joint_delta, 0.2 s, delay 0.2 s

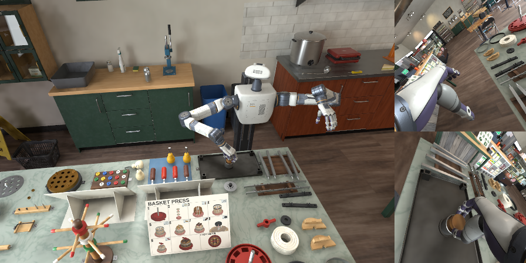R joints 42 75 -40 119 96 -64 -24, 450 -270 78, 0 0 -100, 50 86 0, 36, tips 16 22 124, 24 72 125, 6 73 125, -10 43 56, -22 41 51. L joints 105 68 -64 121 72 -92 53, 500 300 351, 26 2 -97, -96 -8 -26, 96, tips 15 12 123, 21 -106 124, 4 -106 125, -13 -107 122, -28 -104 102. Torso joints 618. Base. Camera 1623 -580 1274, -78 6 -62, 10 99 -3

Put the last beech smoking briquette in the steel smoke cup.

R483503495498495520494485t503529491i497484496m500485495r500500500l500500500
